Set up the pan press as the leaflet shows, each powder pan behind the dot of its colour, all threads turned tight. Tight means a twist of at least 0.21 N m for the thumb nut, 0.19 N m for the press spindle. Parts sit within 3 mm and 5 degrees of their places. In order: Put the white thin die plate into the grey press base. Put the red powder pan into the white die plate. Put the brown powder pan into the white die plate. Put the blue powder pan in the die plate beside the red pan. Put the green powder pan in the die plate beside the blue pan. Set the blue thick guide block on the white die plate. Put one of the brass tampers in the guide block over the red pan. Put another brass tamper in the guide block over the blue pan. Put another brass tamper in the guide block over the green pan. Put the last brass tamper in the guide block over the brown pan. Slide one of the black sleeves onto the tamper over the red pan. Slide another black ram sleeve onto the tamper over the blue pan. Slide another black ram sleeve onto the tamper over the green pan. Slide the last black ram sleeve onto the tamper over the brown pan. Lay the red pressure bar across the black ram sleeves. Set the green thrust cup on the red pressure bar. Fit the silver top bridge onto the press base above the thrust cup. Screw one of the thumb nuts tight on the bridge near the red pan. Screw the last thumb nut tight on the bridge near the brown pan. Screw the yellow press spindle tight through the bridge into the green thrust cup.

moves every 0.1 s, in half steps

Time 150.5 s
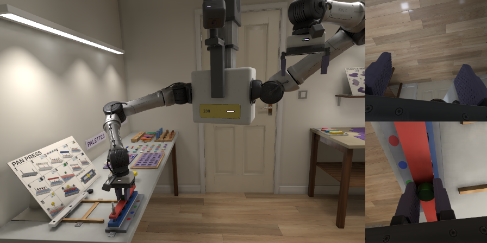C511 R429621451500600500400500510023e407537520 L590500408500600500411500545094e663459445

hold
hold
hold
hold
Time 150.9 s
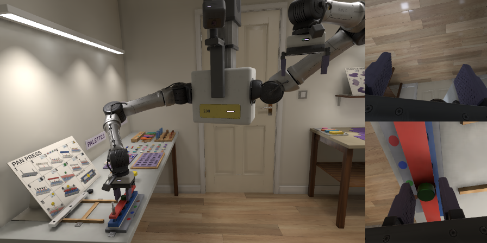C511 R429621451500600500400500510037e407537520 L590500408500600500411500545094e663459445

R500488500
R498468501e494478507
R480452503
R451448505
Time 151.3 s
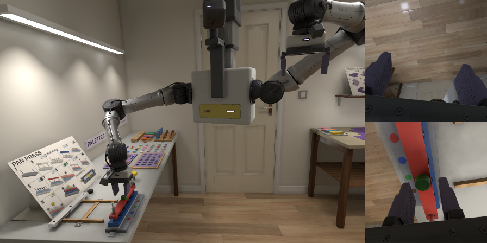C511 R427614451500600500400500510037e406533521 L590500408500600500411500545094e663459445

R425458508
R404476510
R395492510500502500500
R391502510
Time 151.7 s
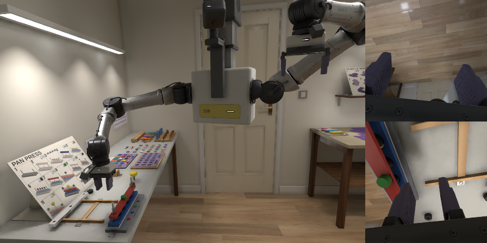C511 R406610453500600500401500511037e405530528 L590500408500600500411500545094e663459445

R391508510e499498502
R393512511e501500496
R393516509e504510487
R395526512500502500500e507518477
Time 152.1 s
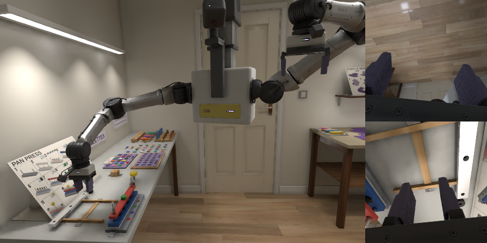C511 R386612455500600500401500511037e405531527 L590500408500600500411500545094e663459445

R399536511
R408550509
R434558506
R466558503
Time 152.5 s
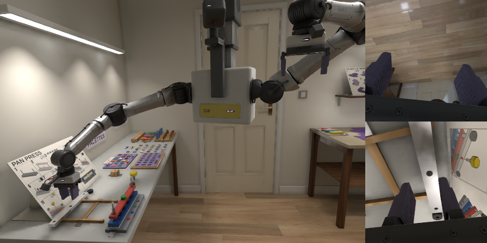C511 R367623458501600500401501511037e408538518 L590500408500600500411500545094e663458445

R487544501
R498522499
hold
hold
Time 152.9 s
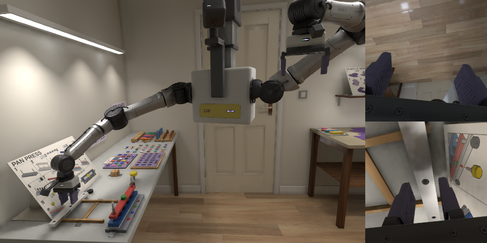C511 R366627458501600500401501511037e410543515 L590500408500600500411500545094e663458445

hold
R502516501
R502532499
R502538499
